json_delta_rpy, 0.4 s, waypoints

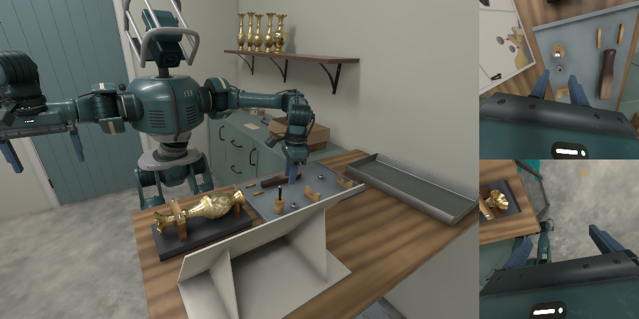R 349 -350 1117, 0 0 -100, 0 -100 0, 110. L 501 273 985, 0 -1 -100, -92 40 0, 38. Base. Camera 978 -179 1379, -78 42 -46, 47 88 2

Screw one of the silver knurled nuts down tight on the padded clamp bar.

{"right": {"position": {"x": 0.2, "y": -0.2, "z": -0.2}}, "left": {"position": {"x": 5.9, "y": 39.5, "z": -61.9}, "rotation": {"roll": 0.2, "pitch": -0.2, "yaw": 12.6}}}
